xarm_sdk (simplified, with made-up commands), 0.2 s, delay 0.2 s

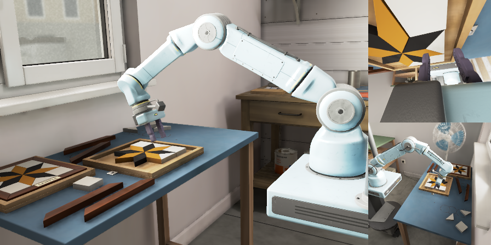R 612 107 836, -38 0 -92, 0 -100 0, 43. Camera -136 1040 1146, 54 -81 -22, -84 -55 -4
arm.set_servo_cartesian([612.2, 106.9, 835.5, 179.8, 22.5, -0.1])
arm.set_gripper_position(506)

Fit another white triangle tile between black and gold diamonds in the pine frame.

arm.set_servo_cartesian([682.6, 60.0, 845.8, 179.8, 7.9, 0.9])
arm.set_gripper_position(577)
